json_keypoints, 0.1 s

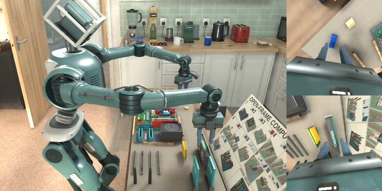R 613 -286 113, 0 0 -100, 100 0 0, 37. L 595 248 78, 0 0 -100, -79 -61 0, 37. Base. Camera 376 -1080 683, -2 91 -42, 100 2 0
{"right": {"points": [613.0, -285.5, 232.8, 584.2, -286.0, 112.9, 641.5, -286.0, 112.8]}, "left": {"points": [594.8, 248.5, 198.3, 572.3, 231.1, 78.3, 617.3, 265.5, 78.2]}, "base": [0.0, 0.0, 0.000]}

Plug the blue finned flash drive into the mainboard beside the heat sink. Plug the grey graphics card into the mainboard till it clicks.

{"right": {"points": [612.8, -285.8, 232.9, 584.0, -286.2, 112.9, 641.3, -286.2, 112.9]}, "left": {"points": [598.3, 250.9, 179.2, 575.9, 235.1, 59.0, 621.8, 268.4, 59.5]}}
